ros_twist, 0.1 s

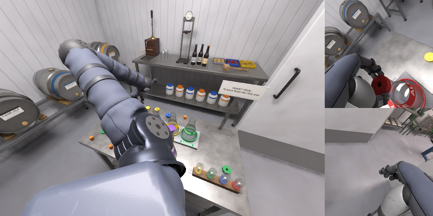R 515 -82 444, 0 0 -100, 100 0 0, 96, tips 15 -12 123, 21 106 124, 4 106 125, -13 107 122, -28 104 102. L 76 719 209, -1 1 -100, 59 -81 -1, 35, tips 15 -22 124, 24 -71 125, 6 -73 125, -10 -43 57, -22 -42 52. Head 75 41. Camera 73 81 694, 20 73 -66, 96 -27 0

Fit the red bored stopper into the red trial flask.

right_twist: {linear: {x: 0.000, y: 0.000, z: 0.000}, angular: {x: 0.00, y: 0.00, z: 0.00}}
right_gripper: {position: 0.096}
right_thumb: {thumb_x: 0.000, thumb_y: 0.000, thumb_z: 0.000}
right_index: {index_x: 0.000, index_y: 0.000, index_z: 0.000}
right_middle: {middle_x: 0.000, middle_y: 0.000, middle_z: 0.000}
right_ring: {ring_x: 0.000, ring_y: 0.000, ring_z: 0.000}
right_little: {little_x: 0.000, little_y: 0.000, little_z: 0.000}
left_twist: {linear: {x: 0.002, y: 0.001, z: -0.040}, angular: {x: 0.00, y: 0.00, z: 0.00}}
left_gripper: {position: 0.020}
left_thumb: {thumb_x: 0.001, thumb_y: -0.035, thumb_z: -0.023}
left_index: {index_x: -0.002, index_y: 0.021, index_z: -0.012}
left_middle: {middle_x: 0.007, middle_y: 0.022, middle_z: -0.002}
left_ring: {ring_x: 0.000, ring_y: 0.000, ring_z: 0.000}
left_little: {little_x: 0.000, little_y: 0.000, little_z: 0.000}
head: {pan: 0.00, tilt: 0.00}
